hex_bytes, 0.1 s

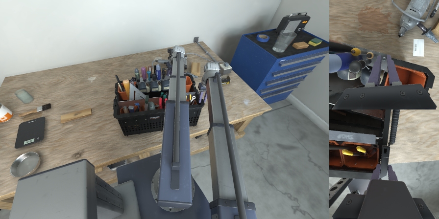R 237 694 626, 0 100 0, 99 0 16, 21. L 33 676 868, -19 92 35, 87 0 49, 16. Camera 934, 0 78 62, 100 0 0

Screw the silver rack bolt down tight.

800800800800800800C6580A7F67FB8E67F85EACE4
